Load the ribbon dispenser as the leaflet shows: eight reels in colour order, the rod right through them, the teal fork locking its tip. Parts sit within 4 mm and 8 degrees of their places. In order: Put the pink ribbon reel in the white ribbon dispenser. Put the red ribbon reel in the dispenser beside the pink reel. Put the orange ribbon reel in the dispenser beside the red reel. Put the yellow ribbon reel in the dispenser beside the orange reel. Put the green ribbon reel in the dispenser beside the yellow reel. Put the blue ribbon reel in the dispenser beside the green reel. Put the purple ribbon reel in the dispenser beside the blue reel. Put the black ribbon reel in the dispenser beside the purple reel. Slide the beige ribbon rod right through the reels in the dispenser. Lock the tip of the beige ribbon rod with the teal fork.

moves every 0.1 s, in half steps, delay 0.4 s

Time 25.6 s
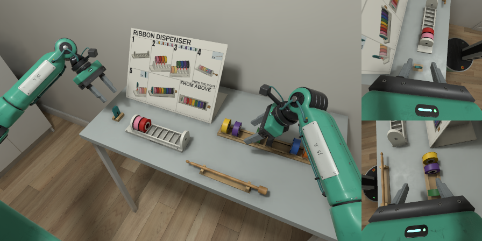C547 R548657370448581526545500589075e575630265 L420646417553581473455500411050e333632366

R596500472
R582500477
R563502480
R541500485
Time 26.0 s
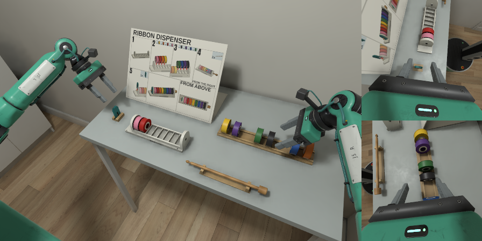C547 R571658364448581526545500589075e578627260 L420646417553581473455500411050e333632366

R527498490
R514498495
R504498496
R500498498
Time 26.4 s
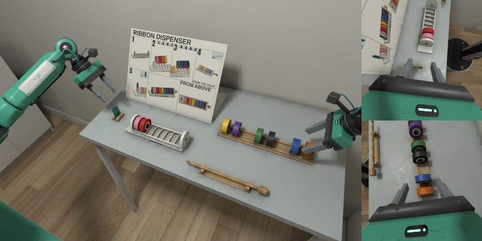C547 R588658360448582526545500589075e580623260 L420646417553581473455500411050e333632366

hold
hold
hold
R498508498
R498528498
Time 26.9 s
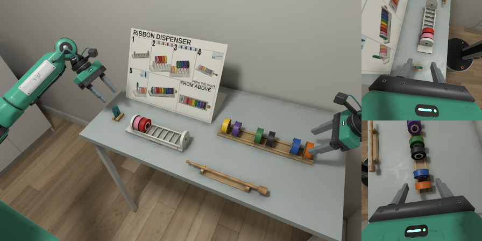C547 R591658359449582526545500589075e580622260 L420646417553581473455500411050e333632366

R498542498
R498544498
R498536498
R498526498
R500516498500502500471
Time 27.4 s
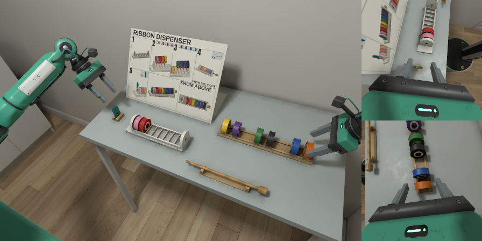C547 R591663359449582526545500589075e579623260 L420646417553581473455500411050e333632366

hold
hold
hold
hold
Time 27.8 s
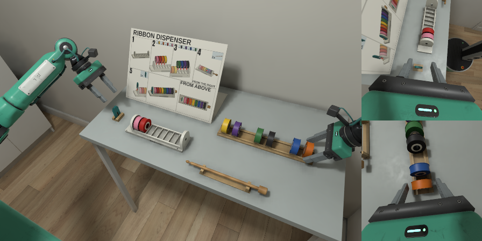C547 R591670359449582526545500589075e578626260 L420646417553581473455500411050e333632366

hold
R498486498
R498468498
R496444498
R492422499
R470422506
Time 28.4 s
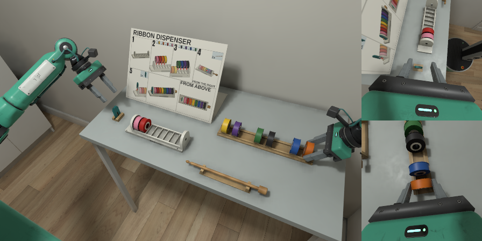C547 R591671359449582526545500589055e578627260 L420646417553581473455500411050e333632366

R437440514
R412466520
R404486524
R400496525
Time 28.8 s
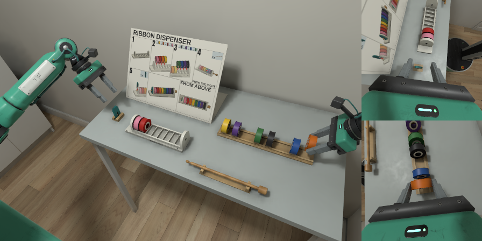C547 R590659359449582526546500589055e580623260 L420646417553581473455500411050e333632366

R400500525
R398500523
R398498523
R398498525
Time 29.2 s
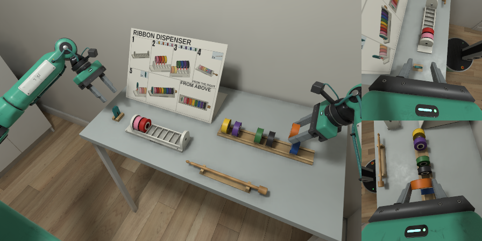C547 R573651363449582526545500589055e580623260 L420646417553581473455500411050e333632366

R398500525500498500500
R400498523
R400498523
R400498523
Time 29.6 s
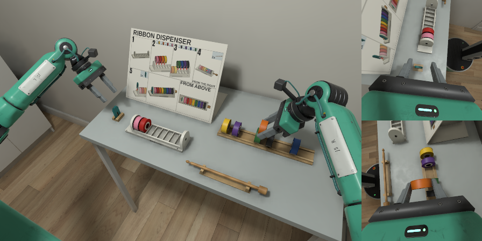C547 R554651368449582526546500589055e577626264 L420646417553581473455500411050e333632366

R400498523
R400498523
R400498523
R400498523
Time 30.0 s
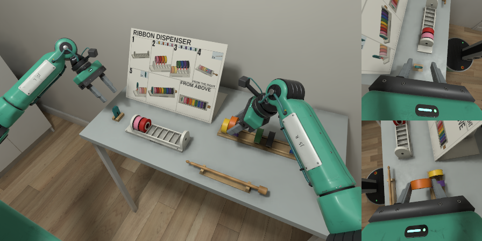C547 R531652374449582525545500589055e572629272 L420646417553581473455500411050e333632366

R400498523
R400500521
R402498522
R400498523
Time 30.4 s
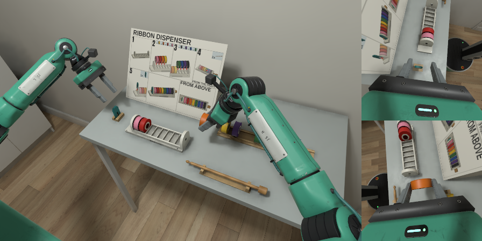C547 R505652381449582525545500589055e565631283 L420646417553581473455500411050e333632366

R400498523
R406510522
R419528519
R439540512
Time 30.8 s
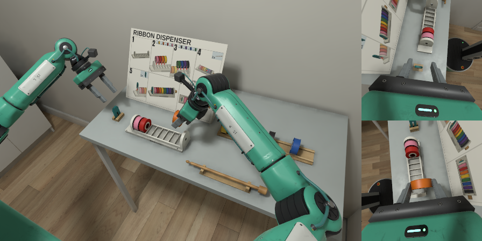C547 R483652386449582525545500589055e555632294 L420646417553581473455500411050e333632366

R468544506
R490536501
R498526498
R500514496
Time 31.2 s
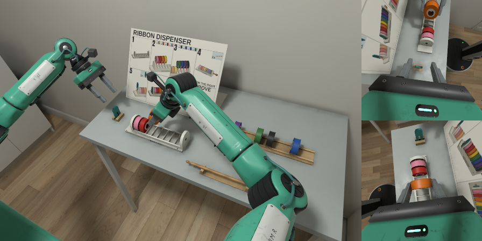C547 R462655392449582525545500589055e542632304 L420646417553581473455500411050e333632366

hold
hold
R500498498
hold
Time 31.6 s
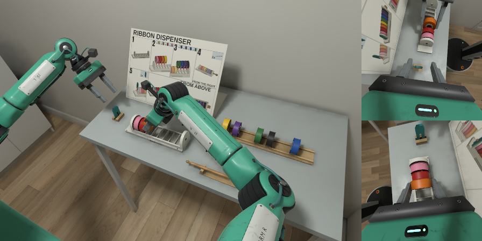C547 R458664393449582526545500589055e539636304 L420646417553581473455500411050e333632366

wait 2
R502500496
R502504496
R500508496
R500508496
R500508496
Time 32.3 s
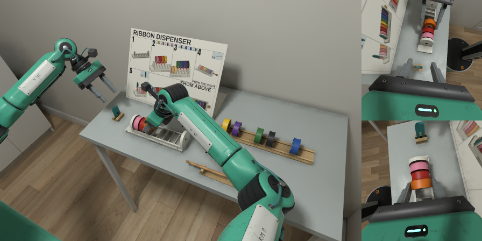C547 R457665393449582526545500589055e538636304 L420646417553581473455500411050e333632366

R502508496
R502508498
R500508498
R500506498
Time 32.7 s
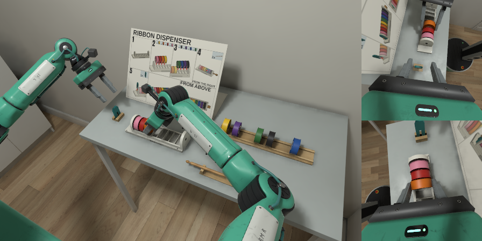C547 R457666393449582526545500589055e538637304 L420646417553581473455500411050e333632366

hold
hold
R500498496500500500514
R500498496500500500511
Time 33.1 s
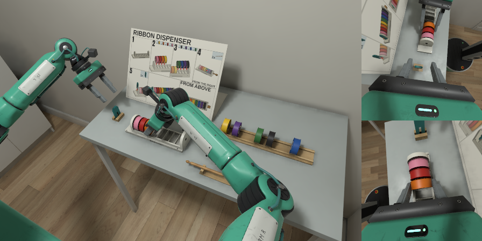C547 R457669393449582525545500589055e538638303 L420646417553581473455500411050e333632366

hold
hold
R500494498
R500476498
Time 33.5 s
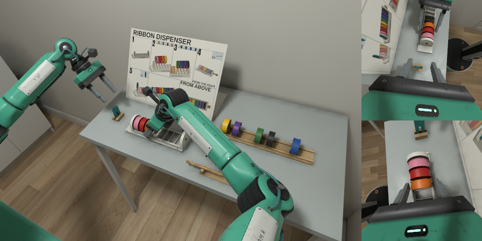C547 R457669393449582525545500589069e538638303 L420646417553581473455500411050e333632366

R504456498
R522440495
R544434495502500500509
R573458495
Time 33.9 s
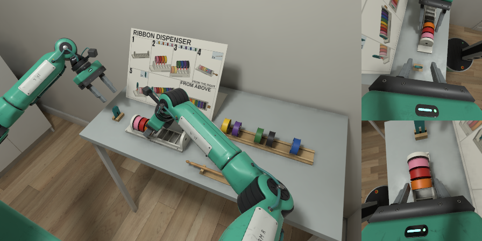C547 R457668393449582525545500589066e538638303 L420646417553581473455500411050e333632366

R595486494500500502500
R605502493
R605504493500500502500
R607504493
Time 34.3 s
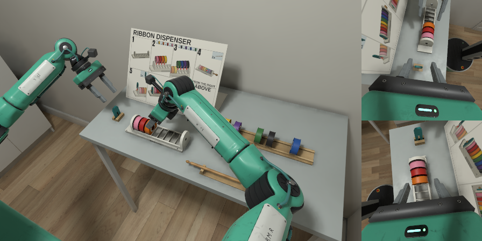C547 R464656393449582526545499589075e542633304 L420646417553581473455500411050e333632366

R605504495
R603504495502500502500
R605504493
R603504493
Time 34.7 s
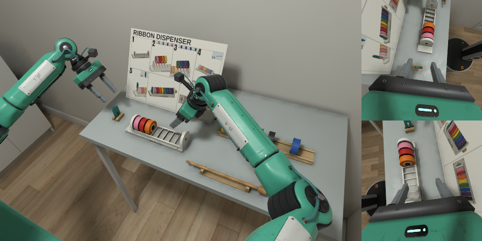C547 R488657392448581526545500589075e553632296 L420646417553581473455500411050e333632366

R595504494
R573502495
R554500496500500500500
R536500496
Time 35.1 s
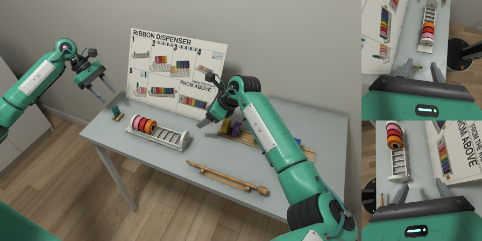C547 R508658391447581527545500589075e561631288 L420646417553581473455500411050e333632366

R522500495
R510498497
hold
hold
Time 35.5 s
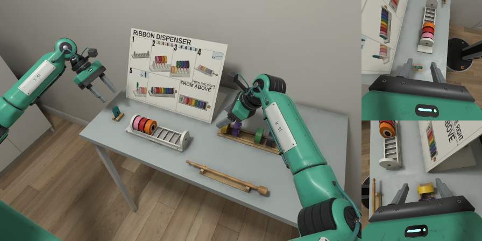C547 R526659391447580527545500589075e565629284 L420646417553581473455500411050e333632366

hold
hold
R502508498
R502526498
R502540498
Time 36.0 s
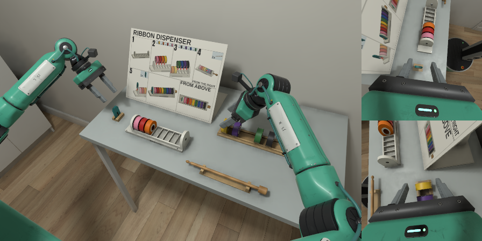C547 R528659390447580527545500589075e565628284 L420646417553581473455500411050e333632366

R502542498
R500536498
R500526496
R500512496500500500471
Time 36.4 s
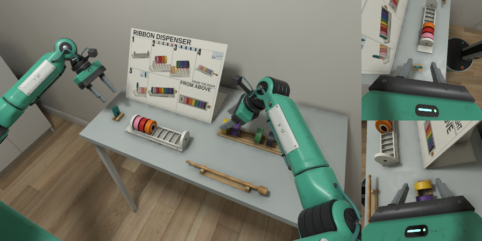C547 R528663391447580527545500589075e565629284 L420646417553581473455500411050e333632366

hold
R500500498
hold
hold
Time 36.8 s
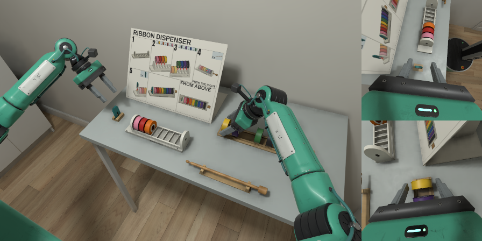C547 R528670391447580527545500589075e563633283 L420646417553581473455500411050e333632366

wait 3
R500488498
R500470498
R498444498
R494424498
R472424496
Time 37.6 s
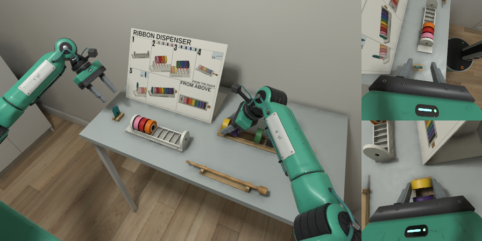C547 R528670391447580526545500589055e563633283 L420646417553581473455500411050e333632366

R438442496
R414466498
R404486498
R400498497
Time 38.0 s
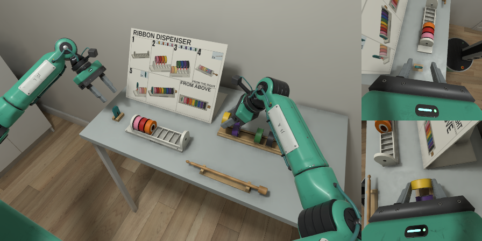C547 R528659391447580527545500589055e565628284 L420646417553581473455500411050e333632366

R400500497
R400500495
R400498495
R400500495
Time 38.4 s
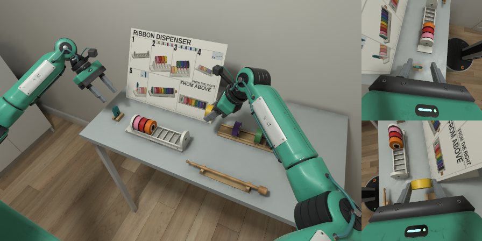C547 R513651391447581526545500589055e563627288 L420646417553581473455500411050e333632366

R400500497
R408510498
R418530497
R442542496
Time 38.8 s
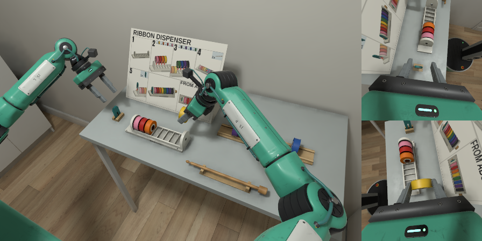C547 R488652390447581526545500589055e556629294 L420646417553581473455500411050e333632366

R472544496
R490536497
R496526498
R498514498502500500500
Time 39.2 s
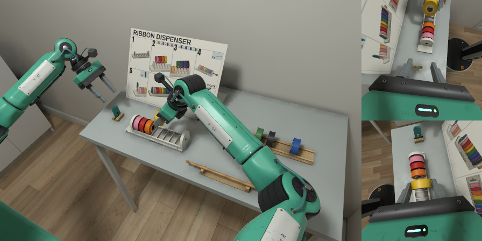C547 R467656390447581526545500589055e547631301 L420646417553581473455500411050e333632366

hold
hold
hold
hold
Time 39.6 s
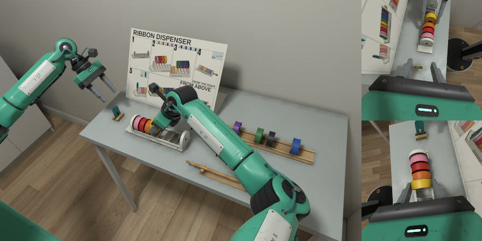C547 R463663390447581526545500589055e545636300 L420646417553581473455500411050e333632366

hold
R502500498
R504504496
R502506496
R500506496
R500508498
R502508498
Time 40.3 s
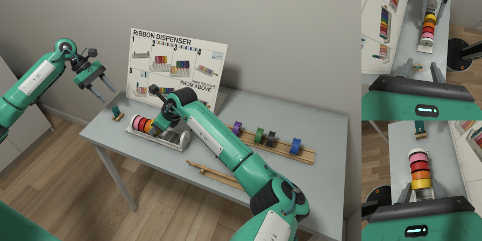C547 R463665390447580527545500589055e545636300 L420646417553581473455500411050e333632366

R500508498
R500508496
R500504496
hold
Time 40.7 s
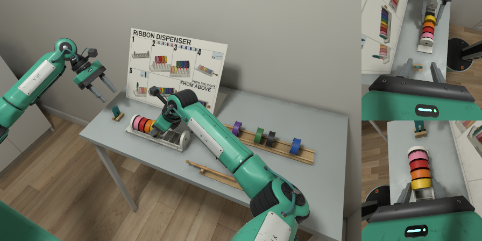C547 R463667390447580527545500589055e545637300 L420646417553581473455500411050e333632366

hold
R500500498500500500514
R500500498500500500511
hold
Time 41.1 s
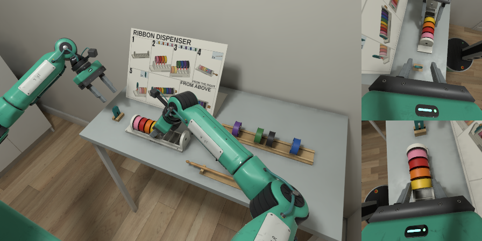C547 R463669390447580527545500589055e545638299 L420646417553581473455500411050e333632366

hold
R500486496
R500468496
R512448497
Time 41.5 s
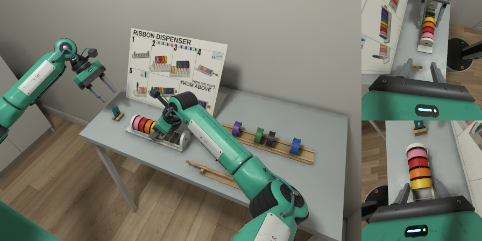C547 R463669390447580527545500589066e544638299 L420646417553581473455500411050e333632366

R530434494
R557442490500500500509
R585474486
R599494483
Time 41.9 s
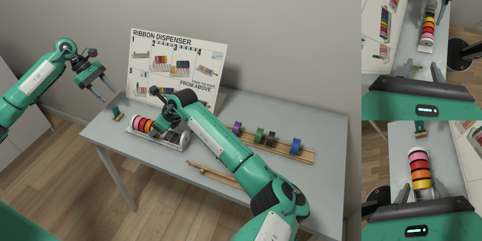C547 R463664390447580527545500589066e545636300 L420646417553581473455500411050e333632366

R602502481
R603502483
R603502483
R603504483
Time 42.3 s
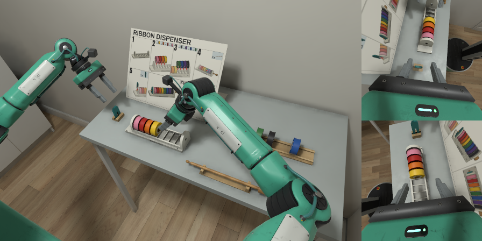C547 R475655388447580527545499589075e553631296 L420646417553581473455500411050e333632366

R603504483
R601504483
R603504483498500498500
R603502483
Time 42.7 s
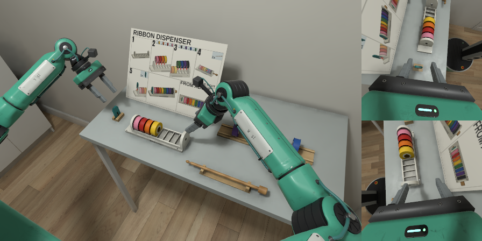C547 R501656385447580527545500589075e563630286 L420646417553581473455500411050e333632366

R601502483
R599502483
R595502484
R583502485
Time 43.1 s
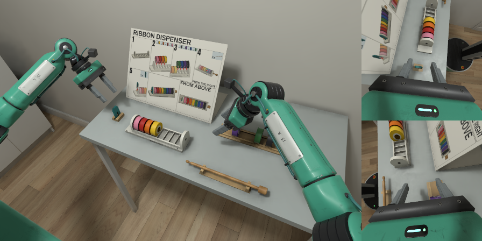C547 R524657381447581526545500589075e569628277 L420646417553581473455500411050e333632366

R563502488
R543500491
R528498494
R516498495
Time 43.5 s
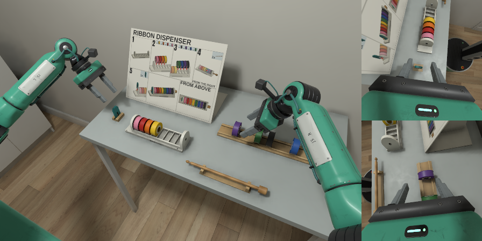C547 R546658378447581526545500589075e573626272 L420646417553581473455500411050e333632366

hold
hold
hold
hold
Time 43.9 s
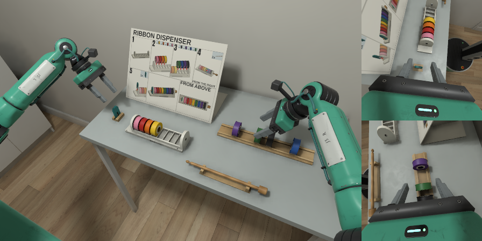C547 R554659377447581526545500589075e575625270 L420646417553581473455500411050e333632366

hold
R500508498
R500526498
R500540498
R500542500
R498534498
